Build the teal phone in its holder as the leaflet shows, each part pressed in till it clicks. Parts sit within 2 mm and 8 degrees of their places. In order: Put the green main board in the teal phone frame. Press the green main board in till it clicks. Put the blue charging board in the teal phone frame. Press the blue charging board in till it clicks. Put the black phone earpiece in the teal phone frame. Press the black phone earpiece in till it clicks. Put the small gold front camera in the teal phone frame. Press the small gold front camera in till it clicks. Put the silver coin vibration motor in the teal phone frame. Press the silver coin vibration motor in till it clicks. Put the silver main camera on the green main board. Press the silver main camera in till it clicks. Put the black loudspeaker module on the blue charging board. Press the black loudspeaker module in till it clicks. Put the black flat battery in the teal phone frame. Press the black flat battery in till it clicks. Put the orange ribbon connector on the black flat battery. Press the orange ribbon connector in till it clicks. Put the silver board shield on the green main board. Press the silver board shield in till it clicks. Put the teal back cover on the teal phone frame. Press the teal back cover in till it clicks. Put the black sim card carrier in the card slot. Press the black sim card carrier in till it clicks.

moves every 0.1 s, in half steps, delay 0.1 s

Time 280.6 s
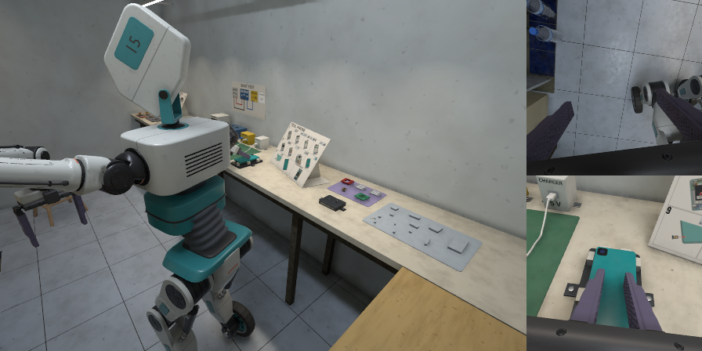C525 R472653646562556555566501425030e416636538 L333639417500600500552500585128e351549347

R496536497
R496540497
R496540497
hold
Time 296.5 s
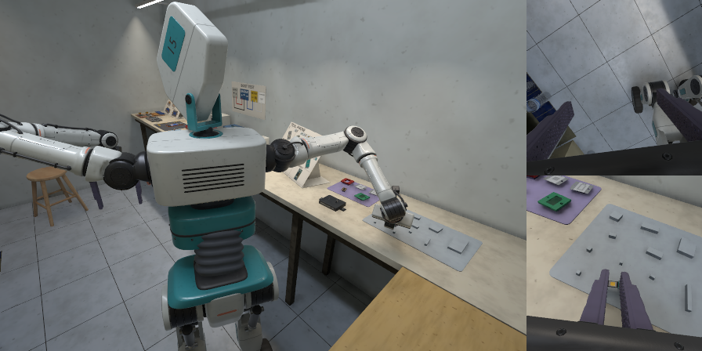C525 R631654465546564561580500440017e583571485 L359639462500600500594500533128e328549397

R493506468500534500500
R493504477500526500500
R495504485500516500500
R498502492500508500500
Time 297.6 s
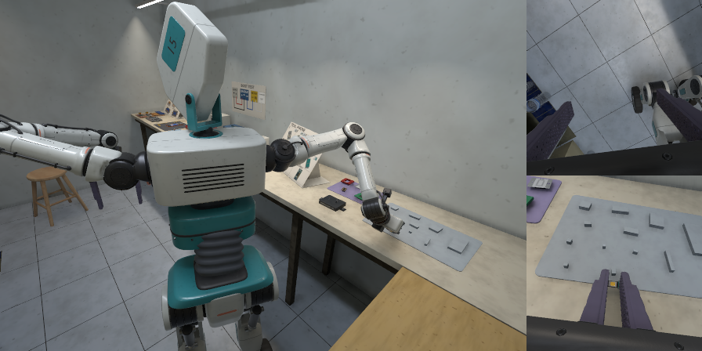C525 R630656459560564548563499422017e581569487 L359638463500600500594500533128e328549397

hold
hold
R523498520
R545498536
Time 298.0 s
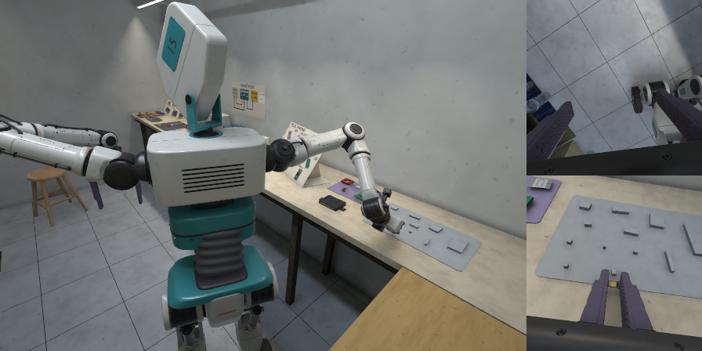C525 R632655461560564548563500422017e581568488 L359638462500600500594500533128e328549397

R531504527
R508512507
R500514500
R500512500
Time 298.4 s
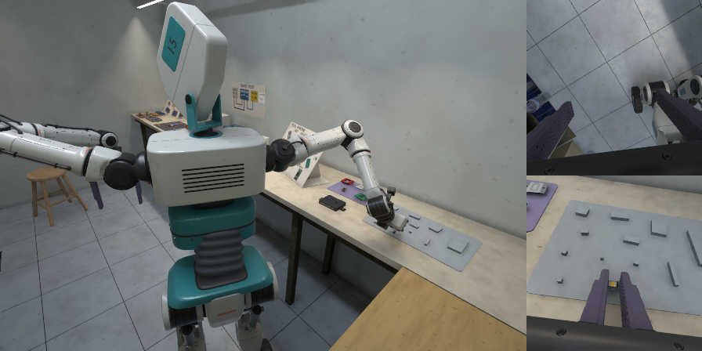C525 R636657464560564548563500422017e581567488 L359639462500600500594500533128e328549397

R500510500
R500506500500500500510
hold
hold
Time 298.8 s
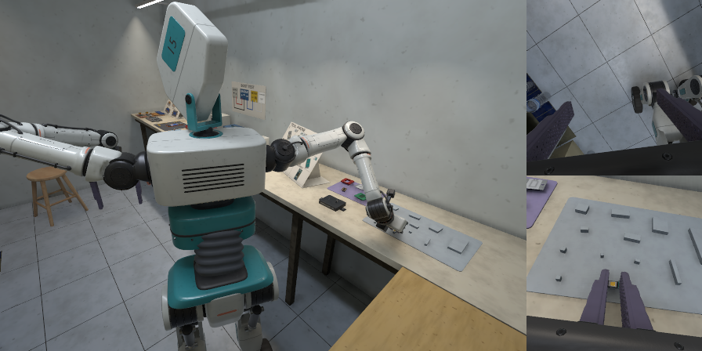C525 R636659464560564548563499422017e581568488 L359638462500600500594500533128e328549397

hold
hold
hold
R500482500500498500500
R500468500498494501500
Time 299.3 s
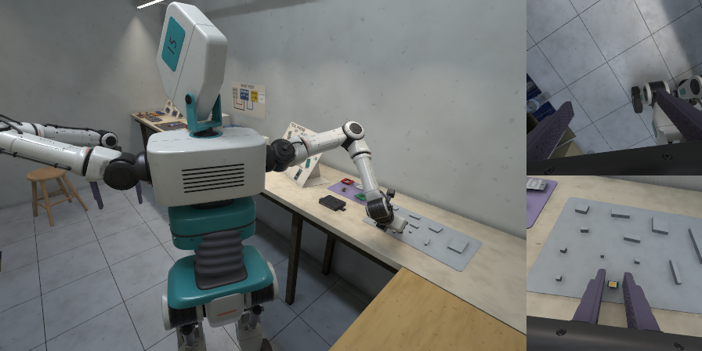C525 R636658464560564548563500422027e581568488 L359639463500600500594500533128e328549397

R502474499491484505500
R504488498486476507500
R502496499486472507500
R502500499487470509500
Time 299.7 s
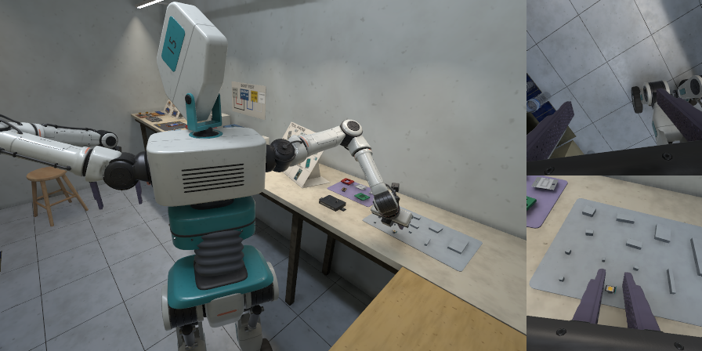C525 R636654464551570551573497432027e580568489 L359639462500600500594500533128e328549397

R502500499485470510500
R501500497484470508500
R501498497484472508500
R502500499486472507500
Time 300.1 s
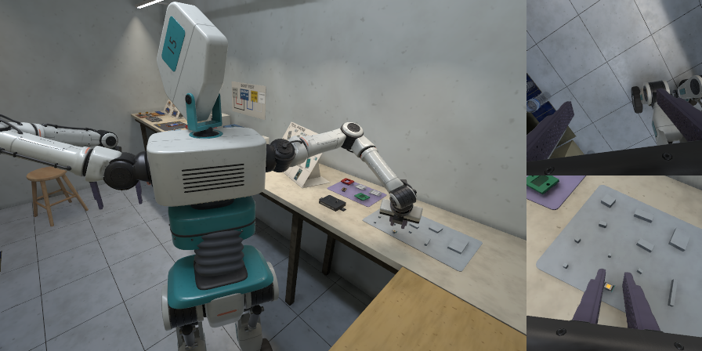C525 R636653463533579552587495451027e581570488 L359639463500600500594500533128e328549397

R502500499486470507500
R502500499484470508500
R502500499484472508500
R501500497485472505500
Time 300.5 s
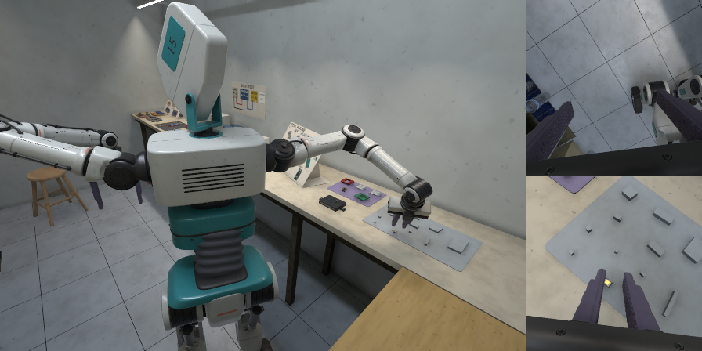C525 R637653463516586548596497473027e582571487 L359638462500600500594500533128e328549397

R501500497484470504500
R499500498483470502500
R499500498484472499500
R501502497486472498500
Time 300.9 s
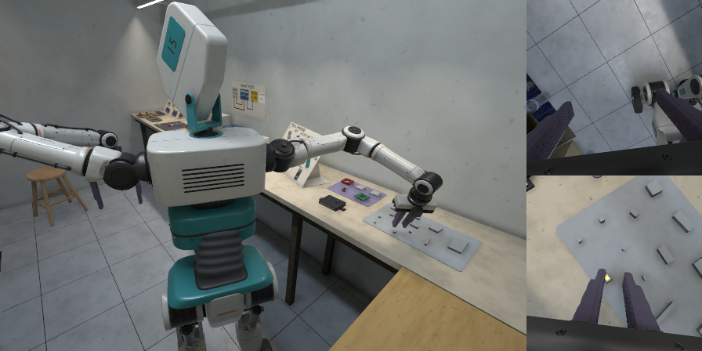C525 R637653462504592539600498496027e582572487 L359638463500600500594500533128e328549397

R501502497485470496500
R501502497482470496500
R501500497482470496500
R499500498484472495500
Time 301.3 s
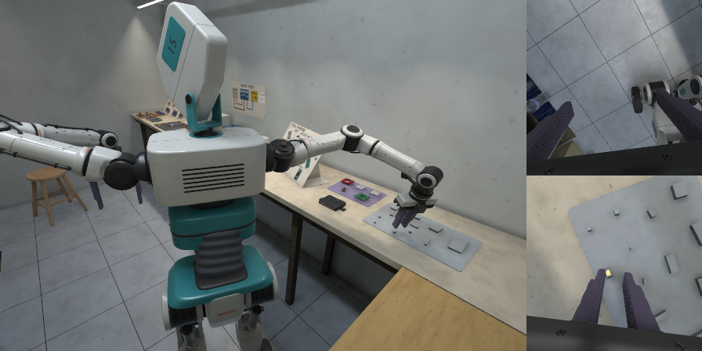C525 R637654462498596527598496520027e581571489 L359639463500600500594500533128e328549397

R500502496484472495500
R500502496484470495500
R500502496484470495500
R500502496482472496500
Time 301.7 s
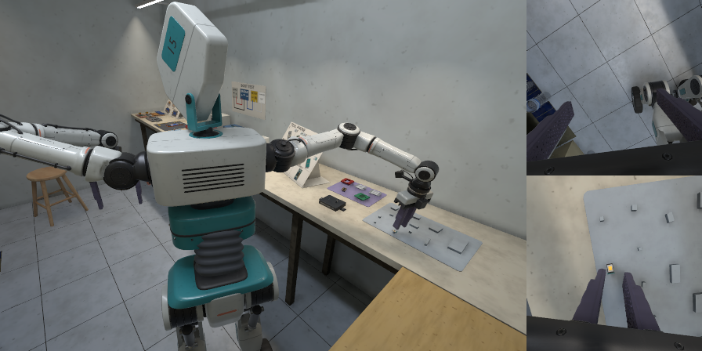C525 R637654461498599515591496542027e578569493 L359639462500600500594500533128e328549397

R500504496482472496500
R500508496484472495500
R500516496489482496500
R502522499495490498500
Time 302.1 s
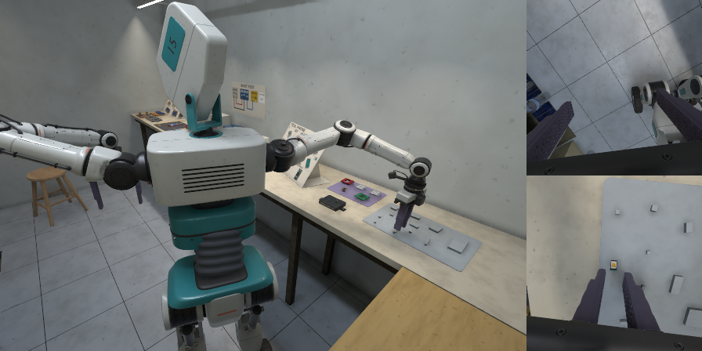C525 R637656460500600502580499561027e576569497 L359639463500600500594500533128e328549397

R502514499
R500504500
hold
hold
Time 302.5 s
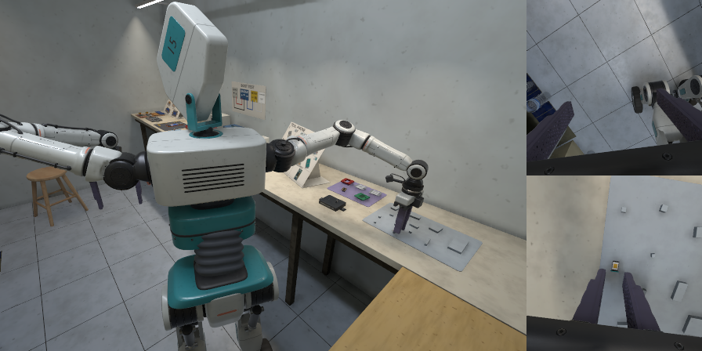C525 R637658460500600500578500563027e576569497 L359639462500600500594500533128e328549397

R500512500498500501496
R501522497497500499500
R501522497
R499516498
R500512500
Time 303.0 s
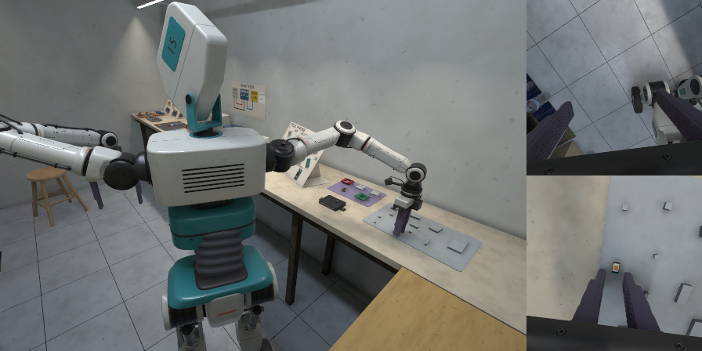C525 R637662459500600499578500563023e576570496 L359638463500600500594500533128e328549397

R500508500
hold
hold
R498502501500500500497
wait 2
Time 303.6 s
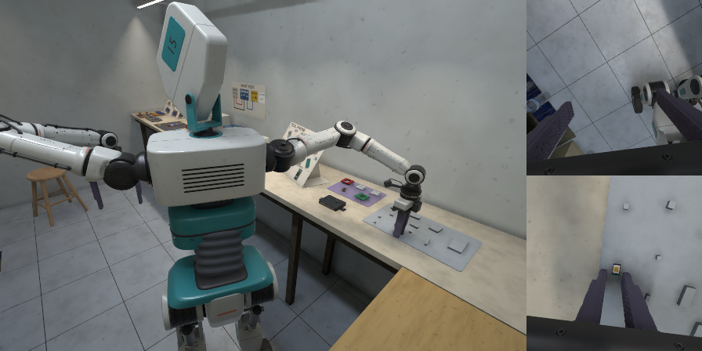C525 R637663459501600499578500563023e576570496 L359639463500600500594500533128e328549397

R501502502501500502496
R501502502
R501502502500500500497
hold
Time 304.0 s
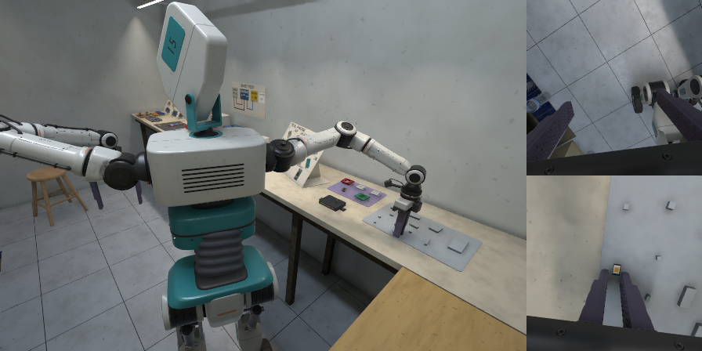C525 R637663459500600499578501563016e577570496 L359639462500600500594500533128e328549397

R500502500500500500497
hold
R500502500500500500497
hold
hold
R500502500500500500496
R500502500500500500509
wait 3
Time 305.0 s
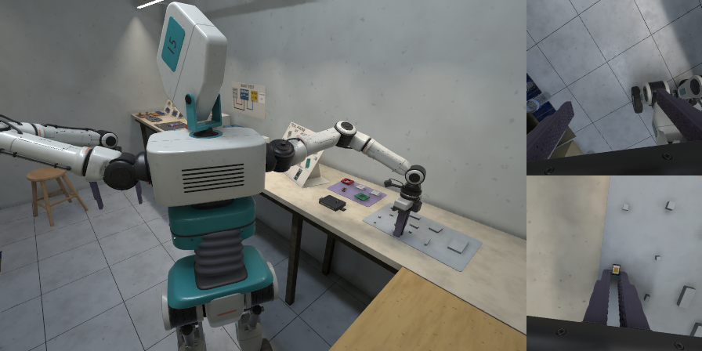C525 R637663459500600499578500563013e577570496 L359639462500600500594500533128e328549397

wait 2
R500484500500500500492
R498462501
R490438507500504500500
R478428513500508500500
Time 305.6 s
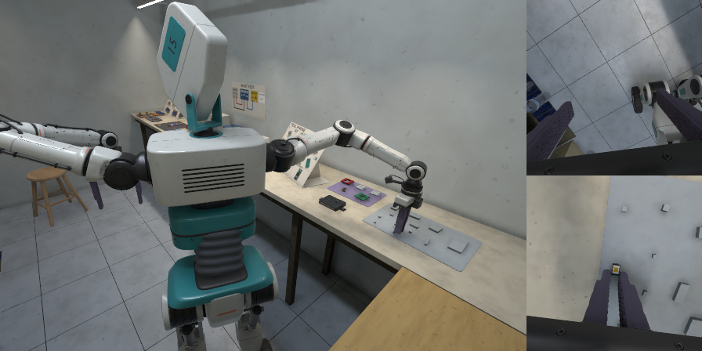C525 R636655460500600500579500562013e574568499 L359638462500600500594500533128e328549397

R458438528497514499500
R442454540497518499500
R434462547498522501500
R430466547498524501500e430488556
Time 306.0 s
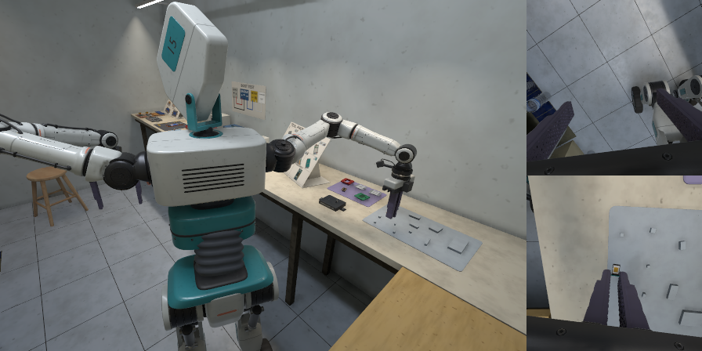C525 R625644468502600498586500551013e562562510 L359639463500600500594500533128e328549397

R428472548498524501500e427488550
R427478550498524501500e422488546
R425482551498524501500e420492541
R425486551498524501500e416500538
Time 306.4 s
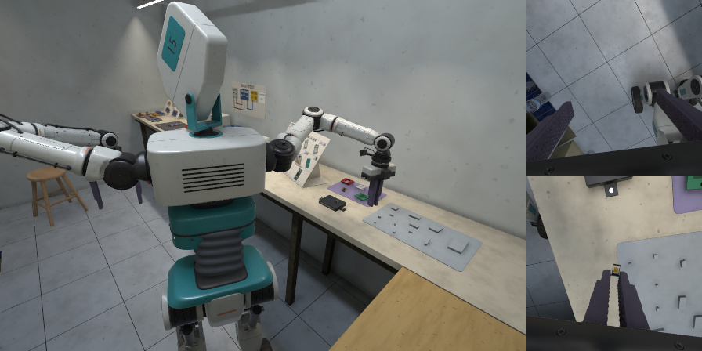C525 R608638479502600496594499534013e544559521 L359639462500600500594500533128e328549398

R425490551498524501500e415504532
R429494549498524501500e416502524
R443496538499518503500
R463498523499512503500
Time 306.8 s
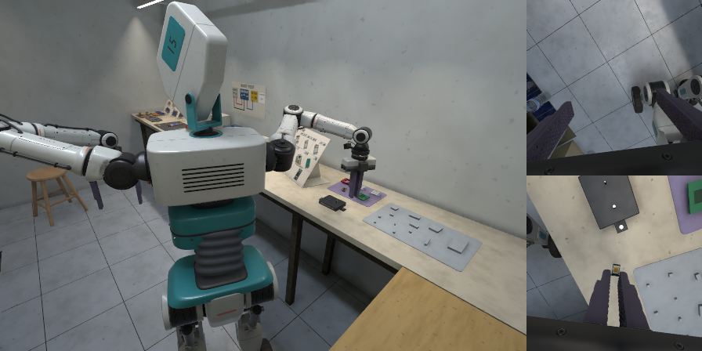C525 R593636490501600495598499517013e526560527 L359639463500600500594500533128e328549398

R483500511
hold
hold
hold
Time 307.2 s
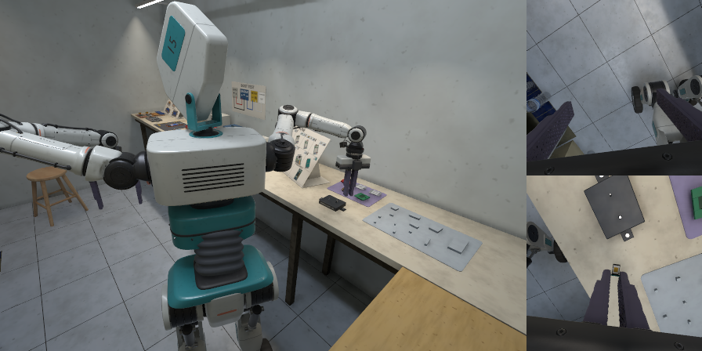C525 R591636491500600494599500515013e524560528 L359638462500600500594500533128e328549397

B501500503
B504500511
B509500523
B513500535
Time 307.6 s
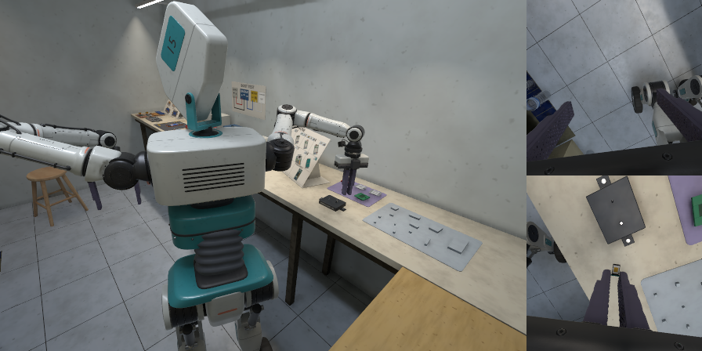C525 R588636497501600495598500519013e519560532 L357638461500600500593500536128e328549395

R497500504 B517501546
L499500498 B520501555
B523501562
B525502568
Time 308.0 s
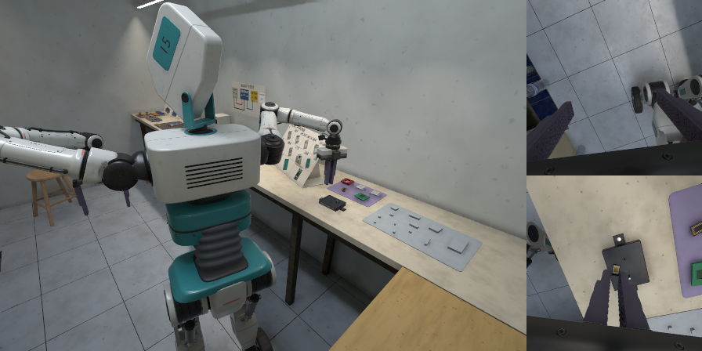C525 R570636526502600495594500535013e496560548 L348638451500600500586500551128e331549381

R498500501 B527502573
R498498501 L499502498 B527502575
B527502575
B527502572
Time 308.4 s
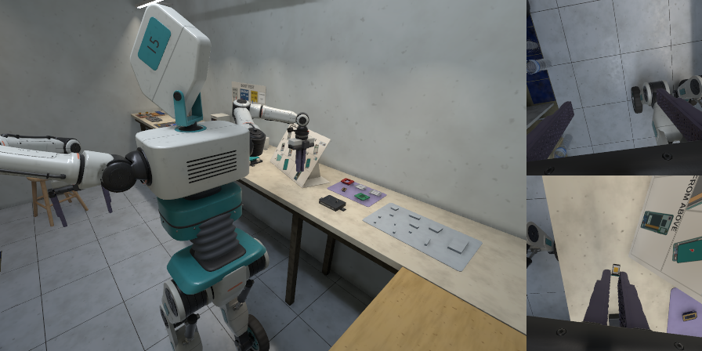C525 R537636560503600495583500555013e460560564 L339639435500600500572500569128e339550363

B525501568
B523501563
B520501556
B517501547
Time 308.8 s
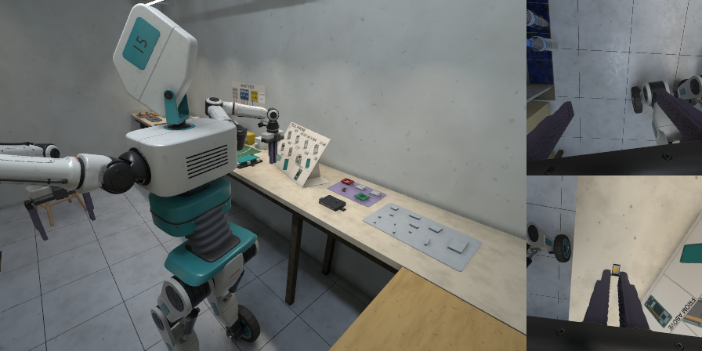C525 R504636582504600496571500571013e428560571 L334639421500600500557500582128e348550350

R502500499 B513501536
L500498500 B509500525
B505500513
R504500498 L501500502
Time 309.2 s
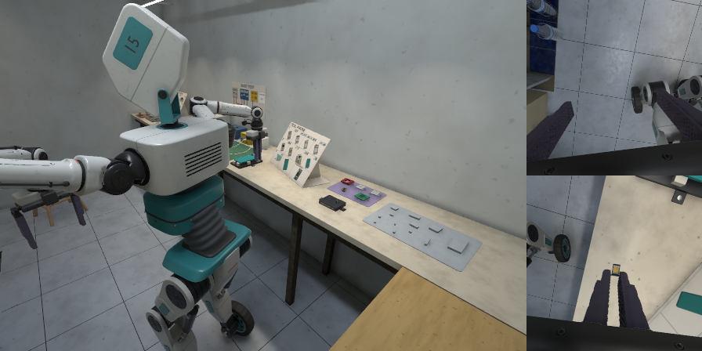C525 R489636589504600496565500576013e414560572 L333638415500600500550500587128e353549345

hold
hold
hold
hold
R496500506500506500500
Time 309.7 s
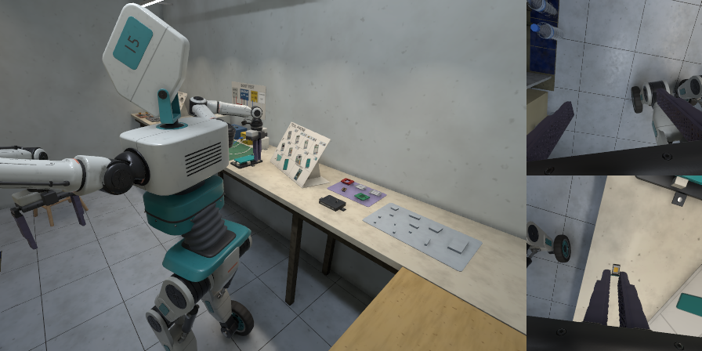C525 R490636589504600496565500576013e415560572 L333639415500600500550500587128e353549346

R493498513500516500500
R489496519500526500500
R486496525501532502500
R484496526503534501500
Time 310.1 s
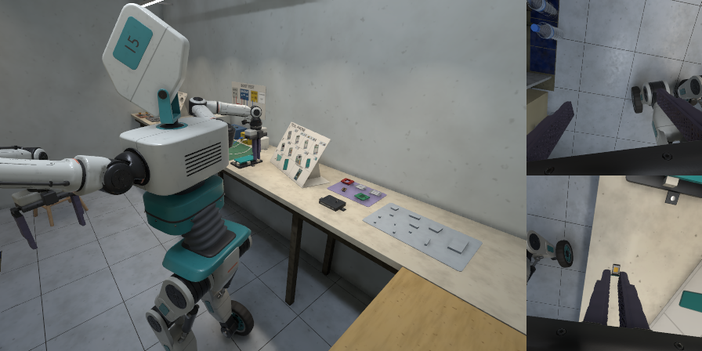C525 R488636592503600495575500566013e414561572 L333639415500600500550500587128e353549346

R484496526503534501500
R482496527500536500500
R485496528500536500500
R485496528503534501500
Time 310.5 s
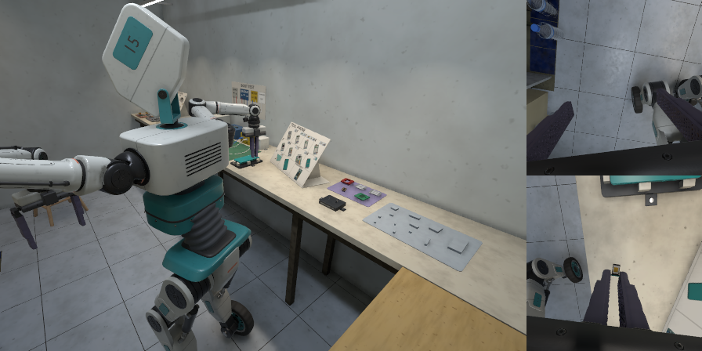C525 R484635598502600495590500543013e413563572 L333639415500600500550500587128e353549346

R484496526503536501500
R484498526501536502500
R484498526501534502500
R486500525502536499500
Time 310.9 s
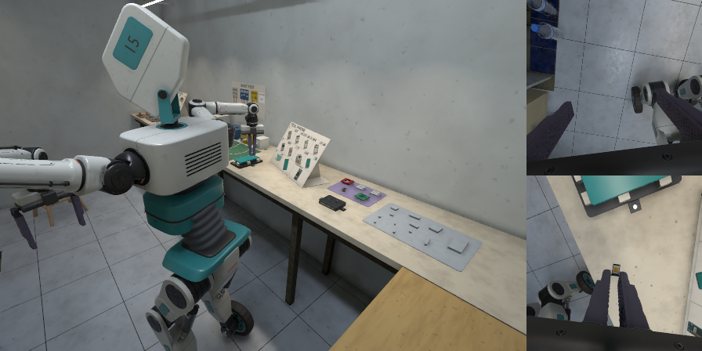C525 R481634604500600496599500516013e414564572 L333639415500600500550500587128e353549346

R486500525502536499500
R483500524500534500500
R485500523501536502500
R486500525503536501500
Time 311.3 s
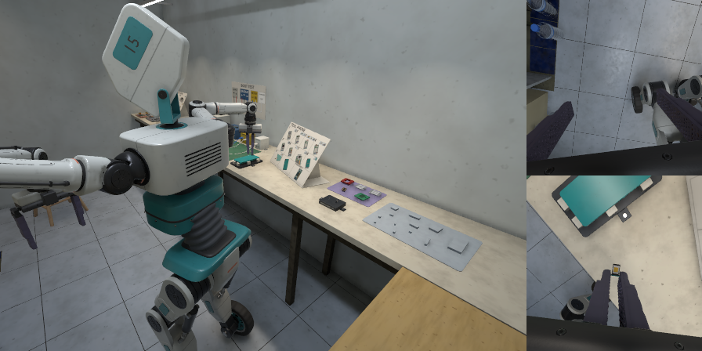C525 R477634610500600496599500489013e414565573 L333639415500600500550500587128e353549346

R486500525502536499500
R483502524500536500500
R483502524501534502500
R485504523503534501500
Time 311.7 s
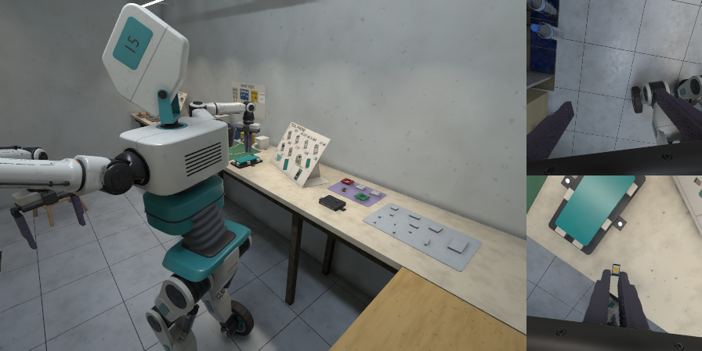C525 R474634615499600497592500461013e414566573 L333639415500600500550500587128e353549346

R484504522502536499500
R482504522500536500500
R485504523500536500500
R485506523500536500500
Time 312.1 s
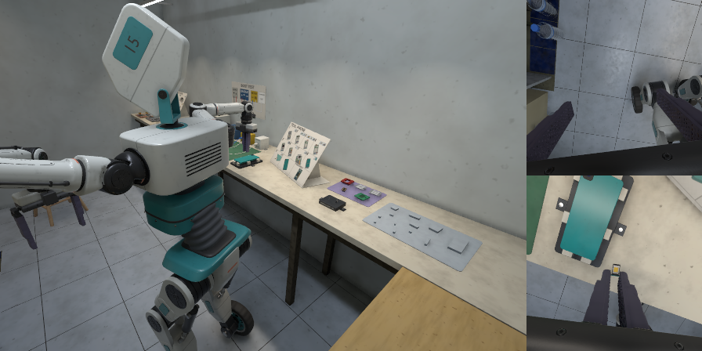C525 R470635620498600498578500438013e414568573 L333639415500600500550500587128e353549346

R484506522502536499500
R484504522502536499500
R482504522502534499500
R484508522500534500500
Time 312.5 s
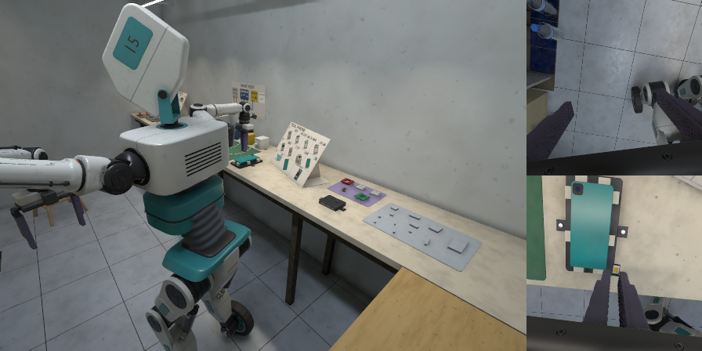C525 R467636625498600499558500418013e414569574 L333639415500600500550500587128e353549346

R484508522501536502500
R482508522501536502500
R482508522502536499500
R481510521502536499500
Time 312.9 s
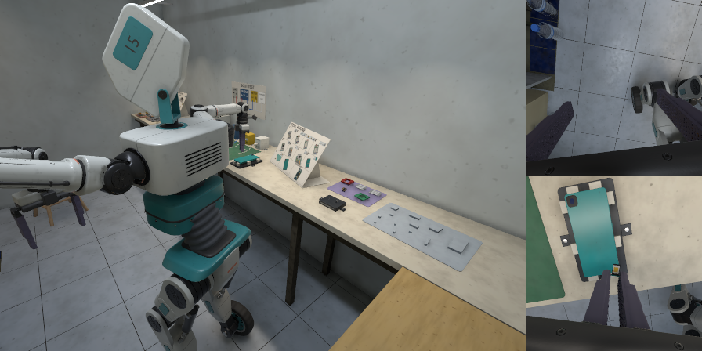C525 R463638630498600499533500406013e415571574 L333639415500600500550500587128e353549346

R481510521500534500500
R481510521500534500500
R481510521500536500500
R481510521500536500500
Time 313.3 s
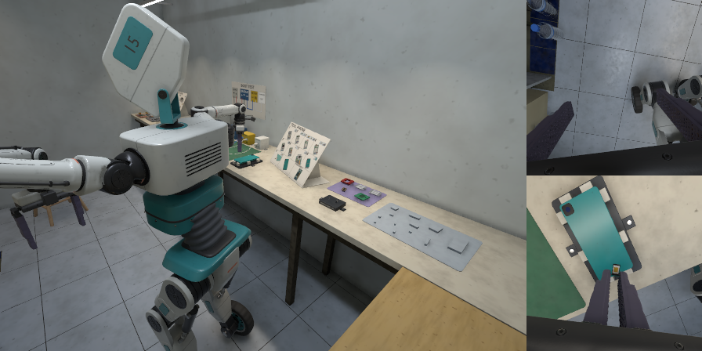C525 R459640635498600500506500400013e415572575 L333639415500600500550500587128e353549346

R481510521500536500500
R480512522500536500500
R480512522500536500500
R481514521502536499500
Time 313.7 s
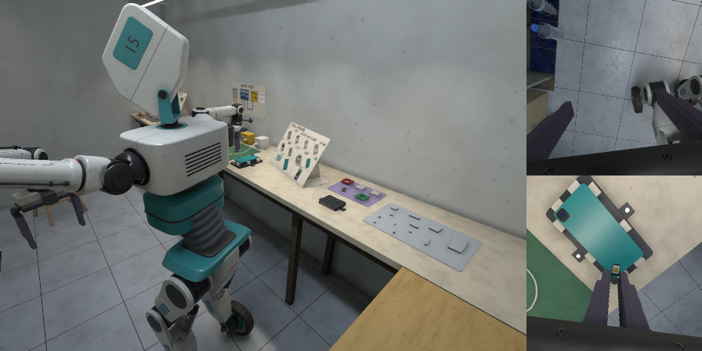C525 R454643640499600500478500402013e416574576 L333639415500600500550500587128e353549346

R481514521502536499500
R480514522500534500500
R480518522500534500500
R481534521501534502500
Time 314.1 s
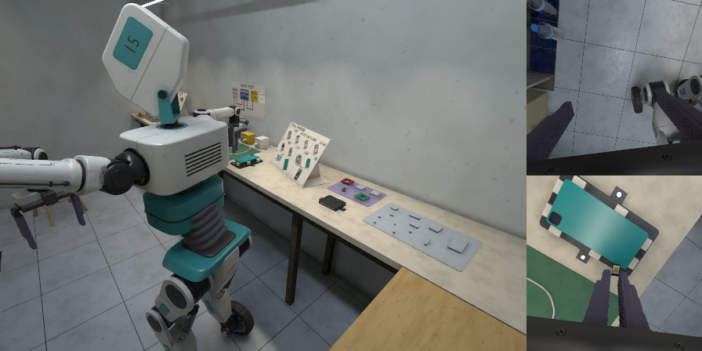C525 R450646645500600500453500412013e418577577 L333639415500600500550500587128e353549346

R482550518501530502500
R490552512500516500500
R497542504
R500522500
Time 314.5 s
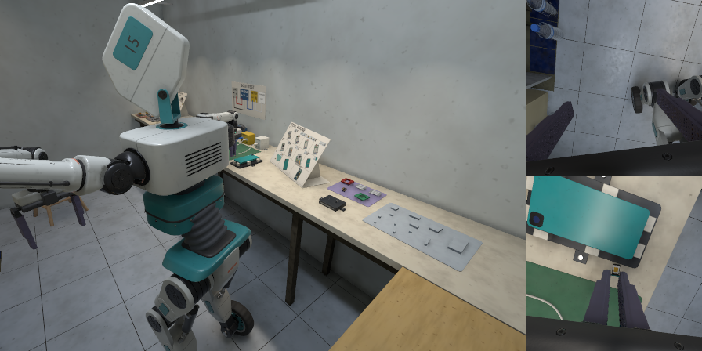C525 R447656648500600500438500421013e421582578 L333639415500600500550500587128e353549346

R500506500
hold
hold
hold
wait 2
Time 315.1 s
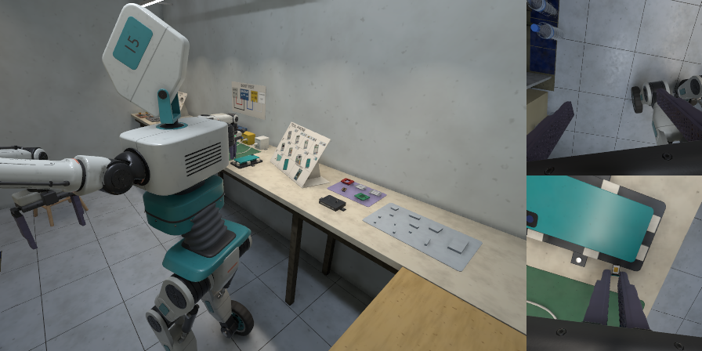C525 R447658648500600500438500421013e421583578 L333639415500600500550500587128e353549346

R501500497
hold
R500500500
hold
hold
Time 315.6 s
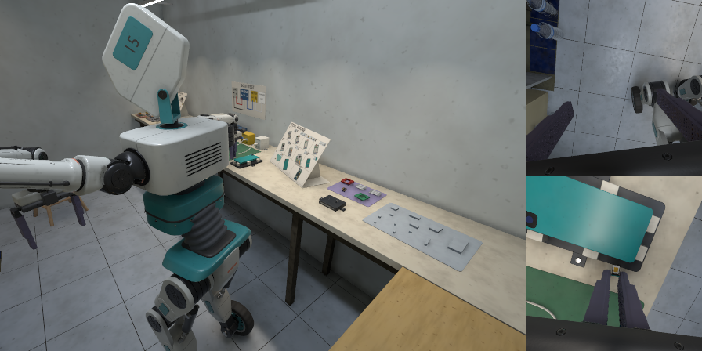C525 R447658647500600500438500421013e420583578 L333639415500600500550500587128e353549346

R504504500500502500500
R506508499502502499500
R504508500
R502504499
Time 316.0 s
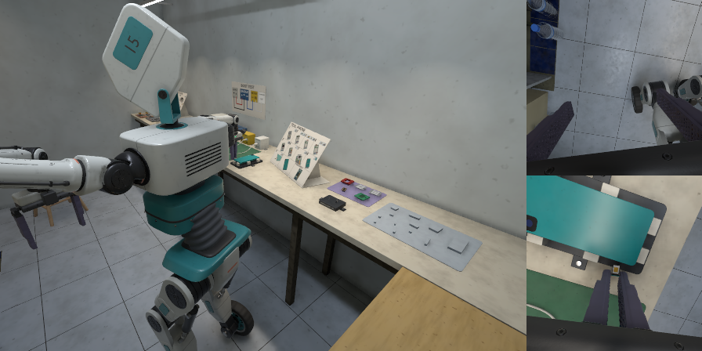C525 R448659647500600501438501422013e420583577 L333639415500600500550500587128e353549346

R503500496
R504500496
R503500496
R503500496
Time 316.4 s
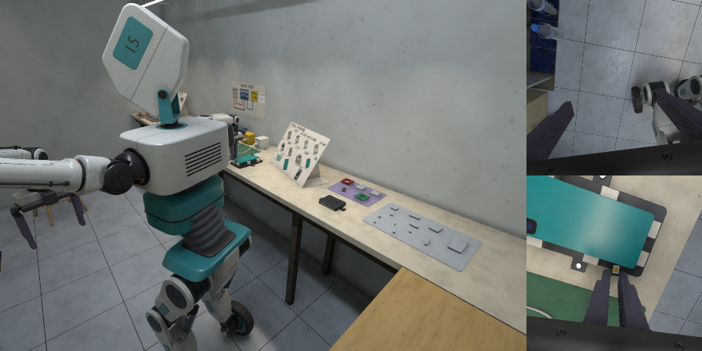C525 R449659647500600501438501422013e420583577 L333639415500600500550500587128e353549346

R501502497
R503502496
hold
R502502499
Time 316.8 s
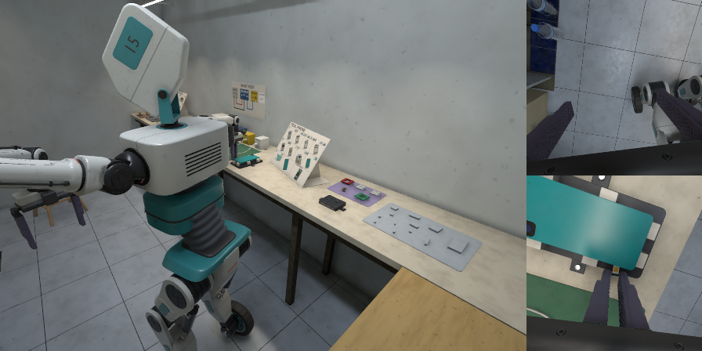C525 R449659646500600501438501422013e419583577 L333639415500600500550500587128e353549346

R502504499
hold
R501504497
hold
R498504496
R497502495
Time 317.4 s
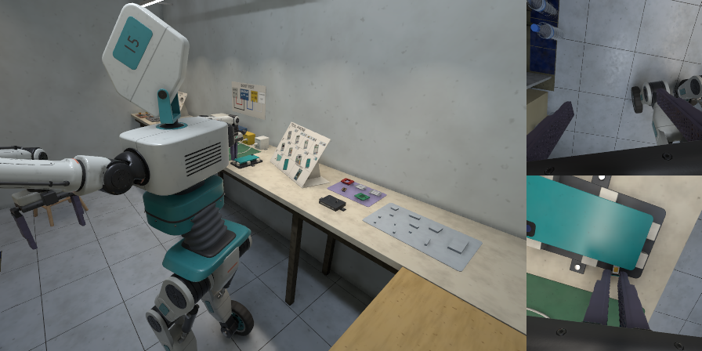C525 R449659646500600501438501422013e419583577 L333639415500600500550500587128e352549346

R497502495498502501500
R500502496498506501500
R502502499500512500500
R504502500500516500500
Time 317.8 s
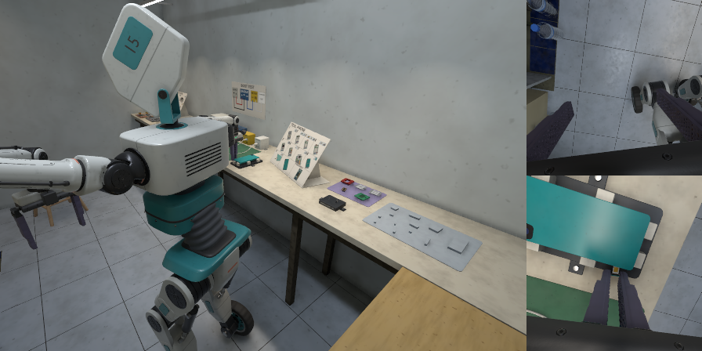C525 R449659646500600501434501425013e419583577 L333639415500600500550500587128e352549346

R506502499500518500500
R509502500500516500500
R504502500500510500500
R503502501
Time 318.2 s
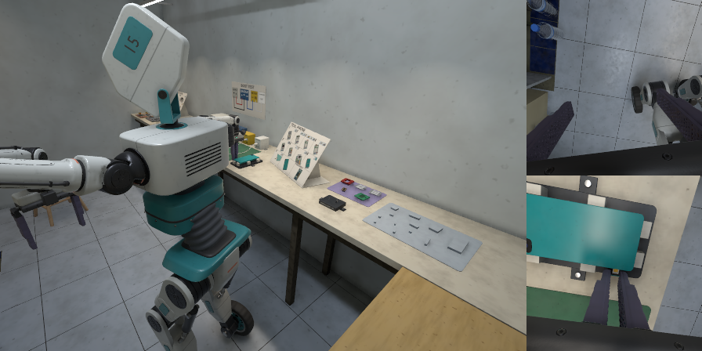C525 R450659646500600501426501432013e419583577 L333639415500600500550500587128e353549346

hold
hold
R505502497500502500500
R508500494500504500510
R506500495500502500507
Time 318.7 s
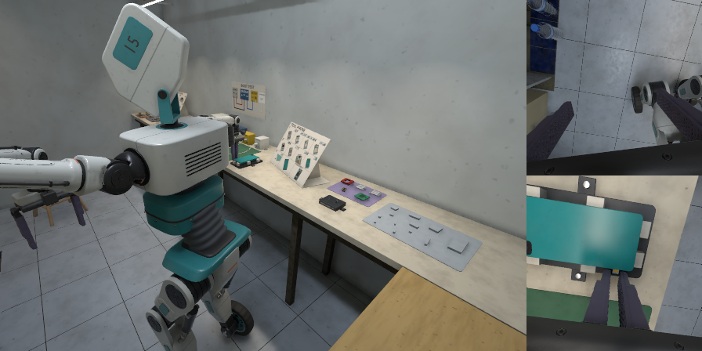C525 R451659645500600501425501433013e419583577 L333639415500600500550500587128e352549346

hold
hold
hold
hold
